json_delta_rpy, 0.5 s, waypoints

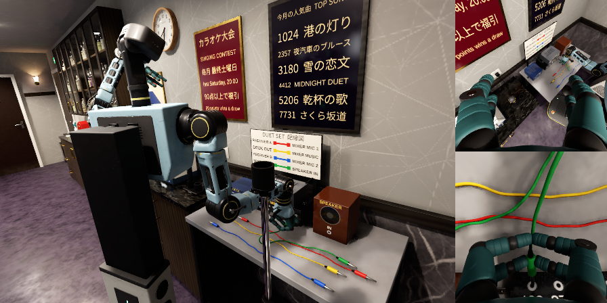R 342 -401 21, 0 0 -100, 35 94 0, 0, tips 19 -5 108, 19 7 108, -19 11 107, -19 -11 108. L 467 267 697, 33 -68 -66, -90 -43 0, 112, tips 19 66 131, 19 -66 131, -19 -66 131, -19 66 131. Base. Camera -527 -589 651, 86 43 -28, 42 -90 -8

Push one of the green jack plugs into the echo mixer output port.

{"right": {"position": {"x": 28.0, "y": -8.1, "z": -6.4}, "rotation": {"roll": 0.0, "pitch": 0.0, "yaw": -0.8}, "thumb": {"thumb_x": 0.0, "thumb_y": 13.6, "thumb_z": -13.7}, "index": {"index_x": 0.0, "index_y": -20.3, "index_z": -21.9}, "middle": {"middle_x": 0.0, "middle_y": -19.1, "middle_z": -18.6}, "ring": {"ring_x": 0.0, "ring_y": 19.7, "ring_z": -19.7}}, "left": {"position": {"x": 0.2, "y": 0.1, "z": 0.0}}, "base": {"forward": 0.2, "left": 0.0, "turn_left": 0.0}}
